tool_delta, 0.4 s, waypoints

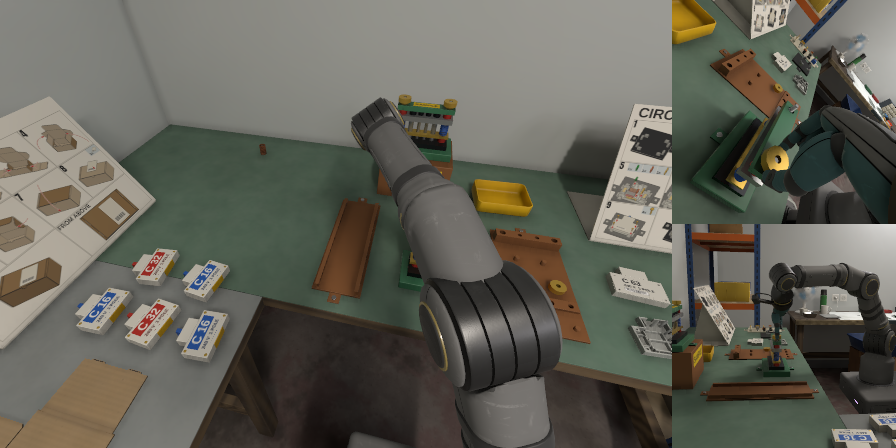R 165 409 421, 0 100 1, 94 1 -33, 13, tips 12 21 104, 12 56 105, 6 37 53. Base. Camera 1344, 0 69 73, 100 0 0

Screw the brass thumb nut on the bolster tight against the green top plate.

R500500500499500519487t504515496i502485496m500500500 B500500500
